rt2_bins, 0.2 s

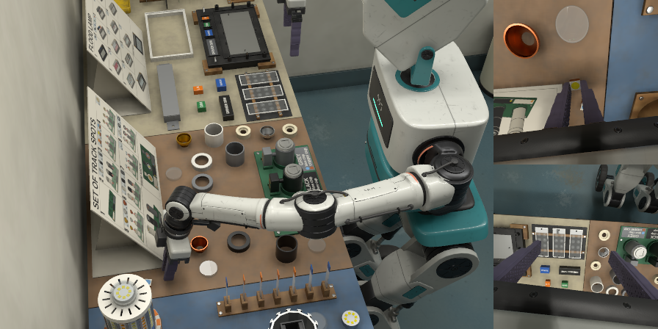R 310 -370 268, 0 0 -100, 0 100 0, 128. L 686 220 18, 21 3 -98, -16 99 -1, 18. Base. Camera 570 1162 1422, -6 -67 -74, -100 9 0

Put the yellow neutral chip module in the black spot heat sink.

0 128 128 128 128 128 128 0 128 128 132 128 128 128 230 128 128 128
